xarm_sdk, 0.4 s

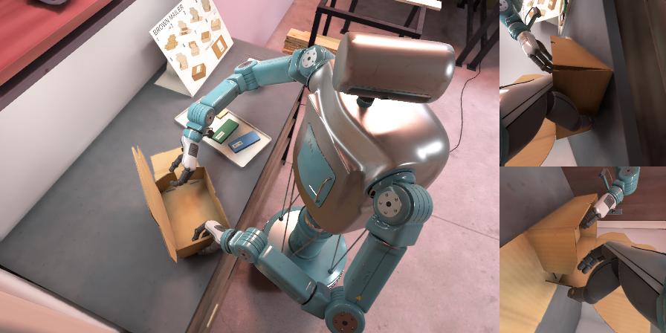R 554 -135 73, 71 8 -70, -3 100 9, 42, tips 15 16 124, 22 72 125, 7 73 125. L 514 100 23, 65 9 -76, -15 99 -1, 8, tips 15 -30 124, 22 -52 126, 4 -53 126. Base. Camera 499 443 957, -19 -52 -83, -96 26 5
right.set_servo_cartesian([553.5, -134.8, 73.2, 172.9, 45.1, 176.6])
right.set_gripper_position(371)
right.move_thumb(15.2, 16.0, 124.1)
right.move_index(22.0, 72.2, 125.0)
right.move_middle(7.4, 73.4, 125.0)
left.set_servo_cartesian([514.3, 100.2, 22.8, -179.1, 40.7, -170.8])
left.set_gripper_position(70)
left.move_thumb(14.8, -29.9, 124.2)
left.move_index(21.5, -52.5, 126.3)
left.move_middle(4.5, -53.1, 125.6)
base.move(0.0, 0.0, 0.0)

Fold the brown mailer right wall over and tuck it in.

right.set_servo_cartesian([548.3, -149.0, 101.0, 159.9, 31.7, 161.8])
right.set_gripper_position(442)
right.move_thumb(14.9, 13.9, 124.1)
right.move_index(20.8, 79.6, 124.9)
right.move_middle(4.8, 79.0, 125.0)
left.set_servo_cartesian([514.9, 103.5, 13.0, -179.7, 42.2, -171.2])
left.set_gripper_position(0)
left.move_thumb(18.8, -65.2, 108.9)
left.move_index(18.9, -28.8, 113.5)
left.move_middle(4.8, -43.0, 119.3)
